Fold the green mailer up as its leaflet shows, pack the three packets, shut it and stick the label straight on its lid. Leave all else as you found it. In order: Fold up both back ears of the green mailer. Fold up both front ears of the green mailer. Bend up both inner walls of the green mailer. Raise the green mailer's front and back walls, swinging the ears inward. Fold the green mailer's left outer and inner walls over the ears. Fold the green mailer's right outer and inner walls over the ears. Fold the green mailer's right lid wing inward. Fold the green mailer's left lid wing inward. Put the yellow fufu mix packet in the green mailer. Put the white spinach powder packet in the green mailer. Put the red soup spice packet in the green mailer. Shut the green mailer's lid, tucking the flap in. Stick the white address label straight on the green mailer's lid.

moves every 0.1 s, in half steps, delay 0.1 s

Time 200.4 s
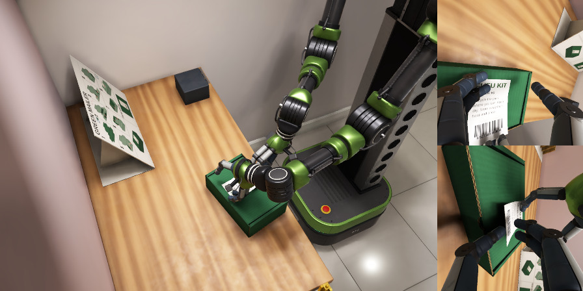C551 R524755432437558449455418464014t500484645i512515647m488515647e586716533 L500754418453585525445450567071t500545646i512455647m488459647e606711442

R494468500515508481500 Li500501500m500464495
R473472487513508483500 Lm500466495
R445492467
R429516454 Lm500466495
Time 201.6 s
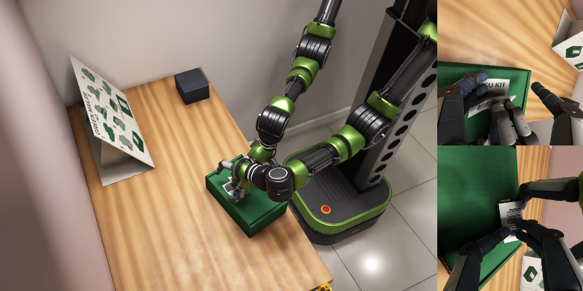C551 R511756423440567456446426461008t500491643i512516647m488516647e574703518 L500754418454585524445451568073t500545646i512455647m488455646e606711442

R553518535t500483504 Lm500470496
R550520532t500483504i500497500m500498500
R541518525t500485504
R527506515t500490502i500501501m500502501 Lm500471497
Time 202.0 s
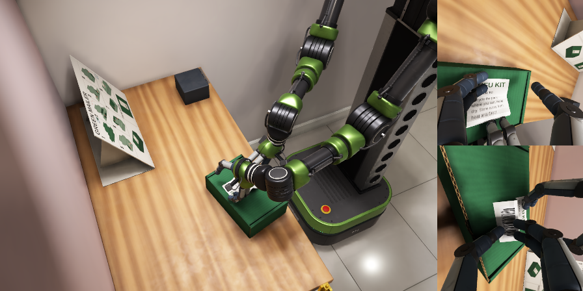C551 R519758429440567456446426461015t500482646i512514646m488513646e579709524 L500754418453585524445451568073t500545646i512455647m488455646e605711442

R522506512t500491502
Rt500492502i500501500 Lm500472497
Rt500493502
hold
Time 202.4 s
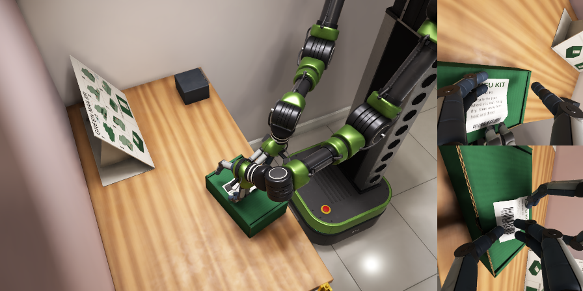C551 R521757430441568456445426460016t500481646i512514647m488514647e581711526 L500754418454585524445451568073t500545646i512455647m488455646e606711442

Rt500494501 Lm500473498
Rt500494501
R508506502t500495501 L504520501
R509506504 L503518503m500473498
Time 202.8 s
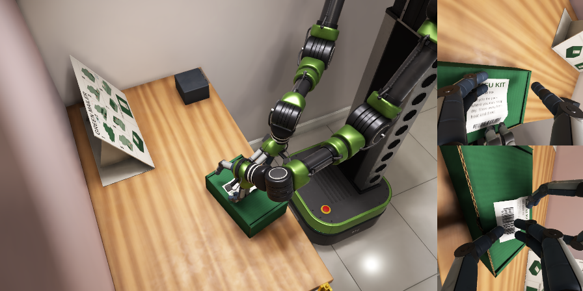C551 R521758431441568456445426460016t500481646i512515647m488514647e581711526 L500754418454585524445451568073t500545646i512455647m488455646e606711442

R513506507t500496501 L503516503
R516506508 Lm500473498
R514504508t500496501
R513504507t500496501 Lm500475498
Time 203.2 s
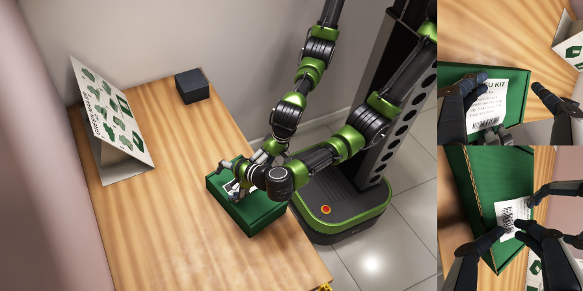C551 R522758431441568456445426460015t500482646i512515647m488514647e582712527 L500753418454585524445451568073t500545646i512455647m488454647e606711442

Rt500497501
hold
hold
Rt500497501 Lm500476498
hold
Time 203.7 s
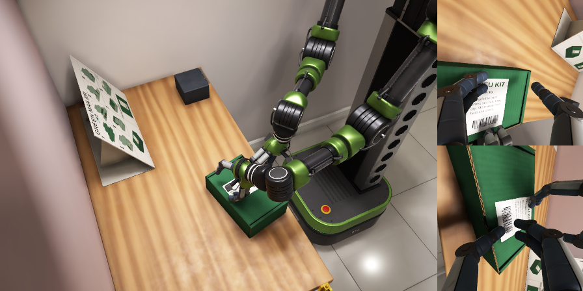C551 R523758432441568456445426460014t500483646i512515647m488514647e582712528 L500753418454585524445451568073t500545646i512455647m488454647e606711442

R507502504
R511498507 Lm500477498
R513488507t500497500
R514472510
R514468510
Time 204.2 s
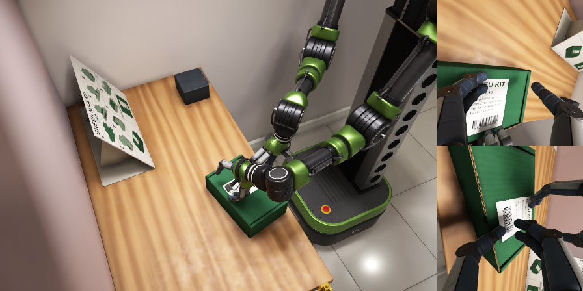C551 R524758432441568456445426460013t500484646i512515647m488514647e583713528 L500753418454585524445451568073t500545646i512455647m488455647e606711442

R511474507t500497500 Lm500478498
Rt500501500
Rt500503500
hold
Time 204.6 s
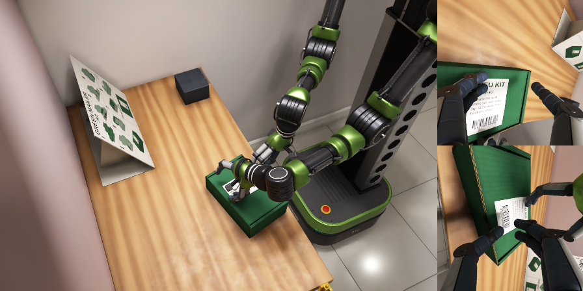C551 R525754433441568456445427460016t500481646i512515647m488514647e583713529 L500753418453585524445451568073t500545646i512455647m488455647e606711442

Lm500479498
hold
R482502489
R453504467500498500500 Lm500479498
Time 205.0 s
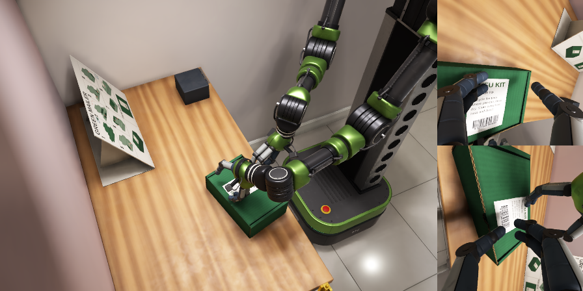C551 R525753433441568456445427460014t500484646i512515647m488514647e583713529 L500753418454585524445451568073t500545646i512455647m488455647e606711442

R421508446
R404516431
R414520440500498500500 Lm500480498
R442522460
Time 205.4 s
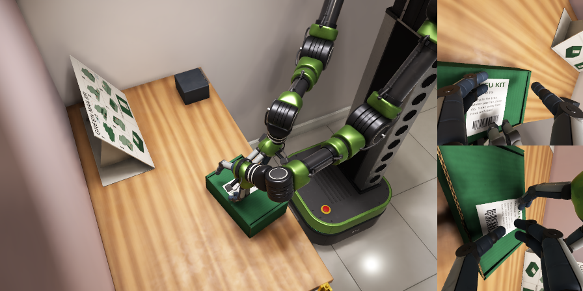C551 R518754428441568456445427460013t500484646i512515647m488514647e577707521 L500754418453585524445451568073t500545646i512455647m488455646e606711442

R472520482
R491516496
R503512505
R511508511 Lm500480500
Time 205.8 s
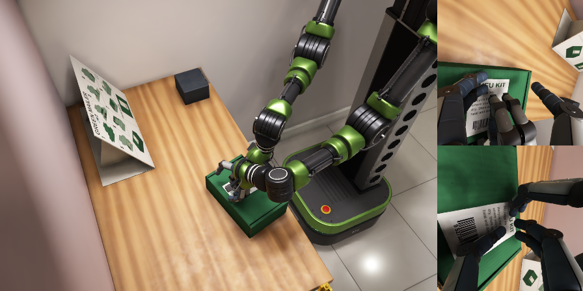C551 R509758421442568456446427459012t500485645i512515647m488514647e572700515 L500754418453585524445451568072t500545646i512455647m488455646e606711442

R521506516t500497501
R531504523
R538504527t500495501
R542504530t500494501
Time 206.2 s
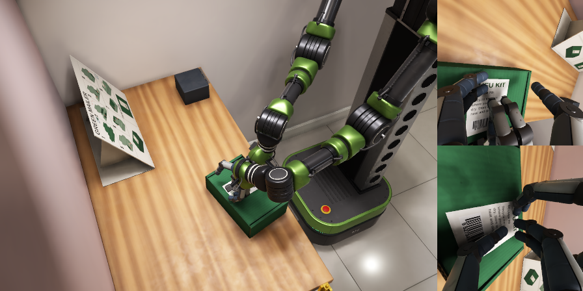C551 R511758423442568455446426459010t500487645i512515647m488514647e574703517 L500754418453585524445451568072t500545646i512455647m488455646e606711442

R542504530t500493502
R544504530t500493502 Lm500481500
R540504527
R537504526t500493502
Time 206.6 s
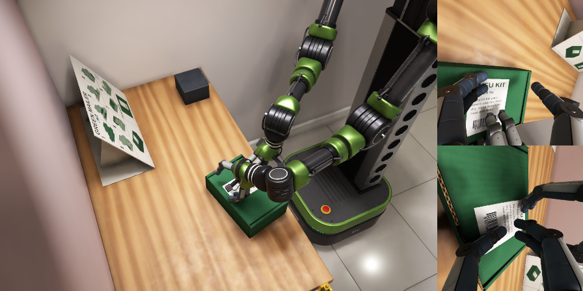C551 R517758427442568455446426459012t500486645i512515647m488514647e578708522 L500754418453585524445451568072t500545646i512455647m488455646e606711442

R528504520
hold
hold
hold
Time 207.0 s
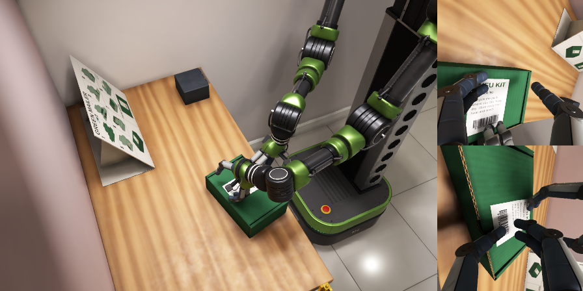C551 R522758430442568455446426459013t500485645i512515647m488514647e581711526 L500754418453585524445451568072t500545646i512455647m488456646e606711442

Rt500493502 Lm500481500
hold
hold
L503500503
R503502503 L503484503
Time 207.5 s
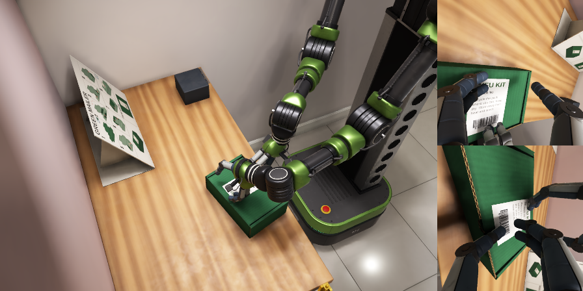C551 R522758430441568455446426459013t500484645i512515647m488514647e581711526 L500754418454585524445451568072t500545646i512455647m488456647e606711442

R505492505 L501462502
R504478507 L504442501m500484499
R504460516t500494502 L508430492m500492499
R500446525t500492501i500505500m500505500 L521428485m500511500
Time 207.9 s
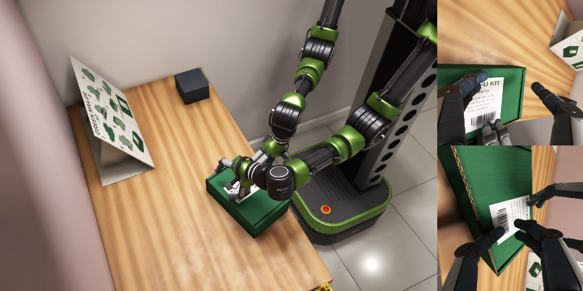C551 R522758430442568455446427459015t500483646i512515647m488514647e582711526 L500751418454585525445450568079t500545646i512455647m488442647e606711442

R480442544497500503500t500490499i500513500m500513500 L544434468m500516500
R455444561496500507500t500485498i500521500m500521500 L566444453m500514500
R435450572493500511500t500480499i500525500m500525500 L584454440
R426454578493502513500t500482499i500522500m500522500 L594464434
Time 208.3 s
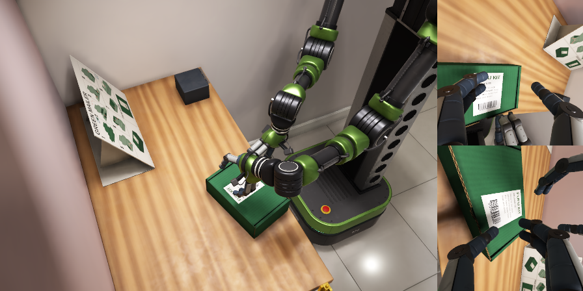C551 R520749435441567455447426460040t500469646i512526647m488526647e582713530 L505740414453585525446450567074t500545646i512455647m488453647e608712441

R421454580491502512500 L599468431m500502500
R423456581491502512500 L599470431
R429460572493502511500 L591474439
R442468561494500509500t500499500 L575478450
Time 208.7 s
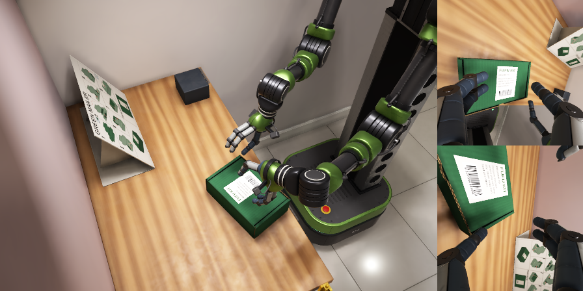C551 R510743445438562453450422463077t500452645i512546647m488546647e580716537 L517735404453584525446450567072t500545646i512455647m488455647e615713438

R460478541 L550486468
R479488523
L512496495
hold
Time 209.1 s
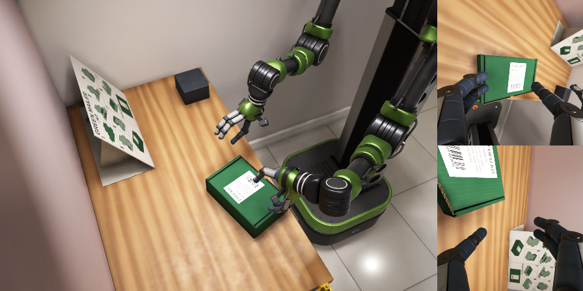C551 R501738454435558451454418465079t500451645i512548647m488547647e579718541 L529732396453584525446450567072t500545646i512455647m488456647e618714435

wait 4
R501498504
R503498505 L501498504
hold
hold
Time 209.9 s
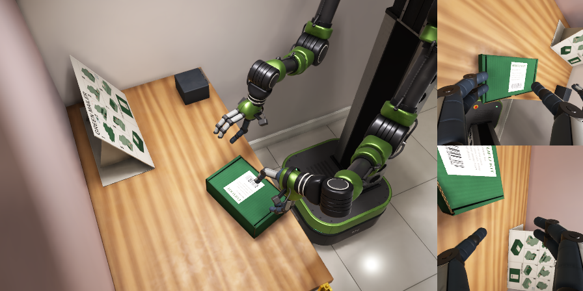C551 R500738454435558451454418465079t500451645i512548647m488547647e579718541 L529732396453585525446450567072t500545646i512455647m488456647e618714435

hold
hold
hold
hold
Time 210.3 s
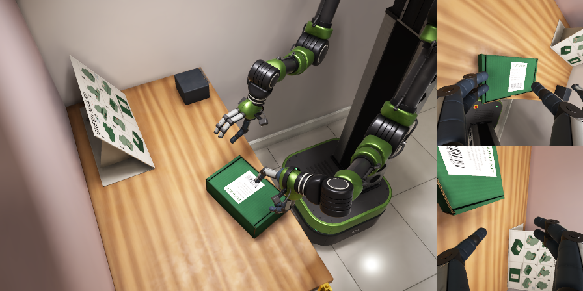C551 R501738454435558451454418465079t500451645i512548647m488547647e579718542 L529732396453585525446450567072t500545646i512455647m488456647e618714435

hold
hold
hold
hold
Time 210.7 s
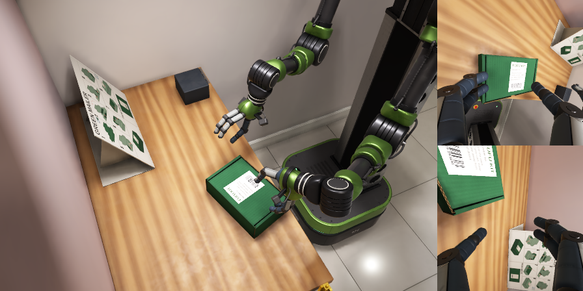C551 R501738454435558451454418465079t500451645i512548647m488547647e579718542 L529732396453585525446450567072t500545646i512455647m488456647e618714435

done
